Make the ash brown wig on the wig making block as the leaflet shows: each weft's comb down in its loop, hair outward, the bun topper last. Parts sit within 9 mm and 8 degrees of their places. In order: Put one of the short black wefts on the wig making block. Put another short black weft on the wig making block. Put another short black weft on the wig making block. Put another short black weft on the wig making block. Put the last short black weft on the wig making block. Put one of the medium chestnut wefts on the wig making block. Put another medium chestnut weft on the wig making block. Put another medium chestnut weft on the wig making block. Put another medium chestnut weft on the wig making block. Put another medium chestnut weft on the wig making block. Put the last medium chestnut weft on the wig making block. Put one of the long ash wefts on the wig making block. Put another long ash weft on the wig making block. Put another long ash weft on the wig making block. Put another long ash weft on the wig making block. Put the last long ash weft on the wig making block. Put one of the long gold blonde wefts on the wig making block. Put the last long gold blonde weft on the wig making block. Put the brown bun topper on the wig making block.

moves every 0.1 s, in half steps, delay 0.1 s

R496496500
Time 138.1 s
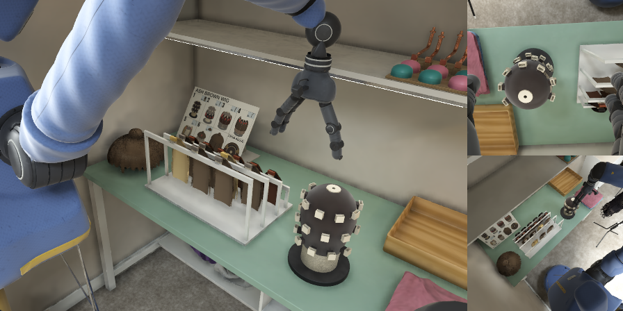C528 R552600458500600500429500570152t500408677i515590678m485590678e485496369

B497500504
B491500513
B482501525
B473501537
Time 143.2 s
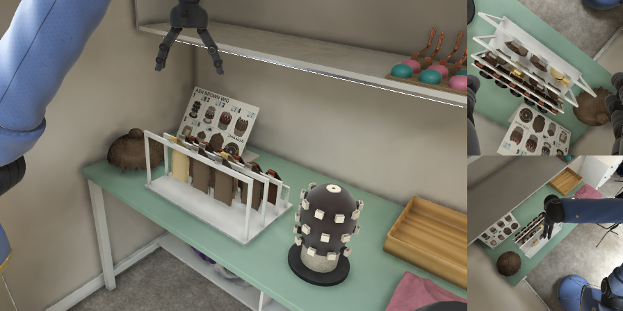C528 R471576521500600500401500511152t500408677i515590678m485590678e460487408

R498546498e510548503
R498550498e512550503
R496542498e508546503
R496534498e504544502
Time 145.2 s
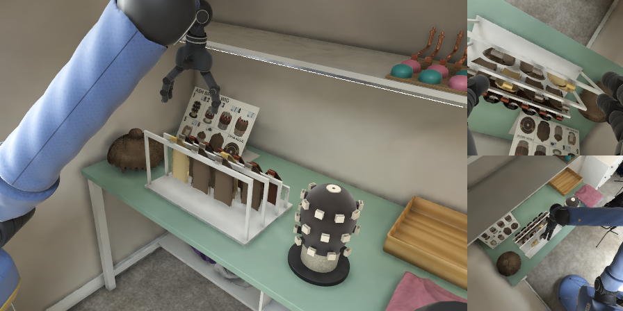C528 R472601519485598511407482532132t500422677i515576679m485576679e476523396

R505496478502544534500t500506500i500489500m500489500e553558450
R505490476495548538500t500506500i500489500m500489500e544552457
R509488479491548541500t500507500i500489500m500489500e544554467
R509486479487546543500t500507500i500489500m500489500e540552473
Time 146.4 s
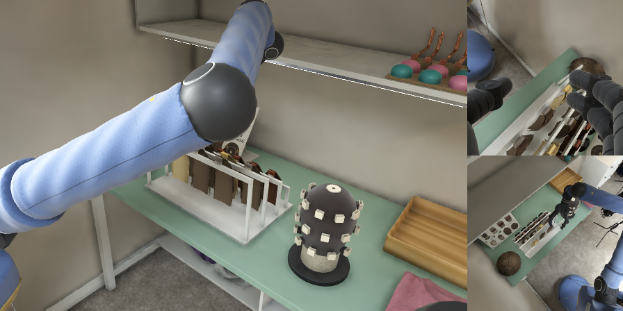C528 R482594508424562520503472596063t500451677i515536678m485536678e496550383

R560500487475508523500t500512500e441408569
R568508486482502516500t500508500i500499500m500499500e435406573
R577516477487498506500t500506499i500494499m500494499e446428576
R598534474495492495500t500505500i500499500m500499500e462450582
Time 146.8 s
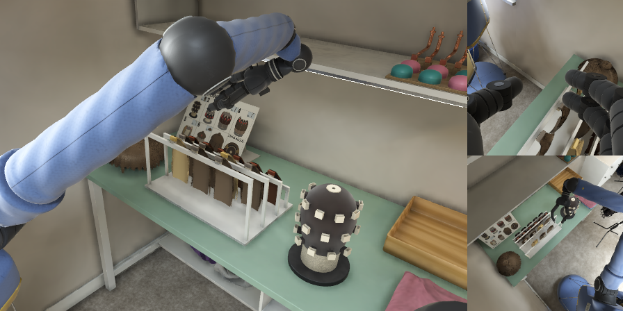C528 R498595505417554514509488599048t500462677i515533678m485533678e485533396

R610552473502488486500t500506499i500495499m500495499e481476574
R608564477507486477500t500503500i500502500m500502500e494496566
R603572482514486469500e499504558
R596578492519486462500t500499500
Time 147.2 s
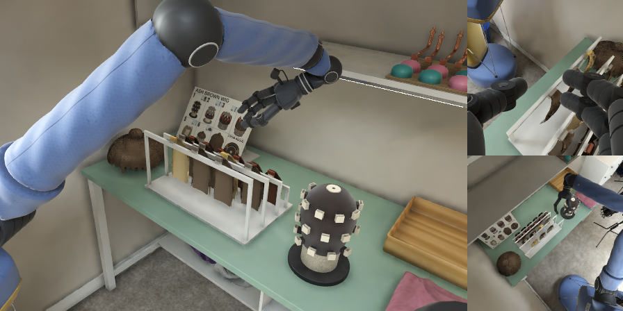C528 R522609501424564509498483599042t500467676i515531678m485531678e482530410

R588586503520488454500i500501500m500501500
R578590520520488448500
R570592535521490442500
R562592550520492438500
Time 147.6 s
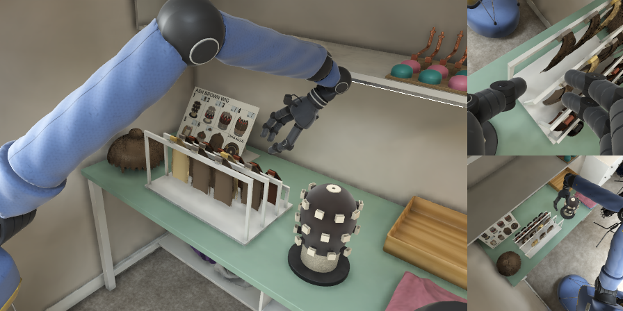C528 R541630505449585514481473594044t500466676i515532678m485532678e482530414

R549582558518492440500
R535568563513494441500
R523556557511496447500
R512542548507498457500e496498516
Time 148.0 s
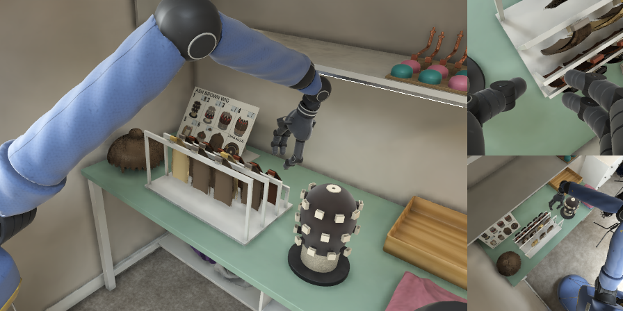C528 R550647518484596521467475591044t500466676i515532678m485532678e480528418

R507530539506498465500e503504510
R503520527505498472500e505508507
R500512518502498480500e507508505
Re507508505
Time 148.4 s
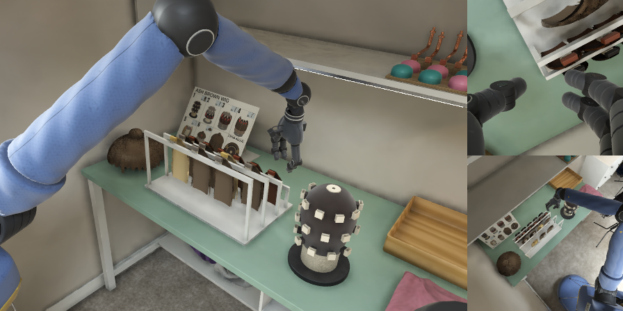C528 R553653524502597523461480590044t500466676i515532678m485532678e479528419

hold
R496496500502500498500
hold
hold
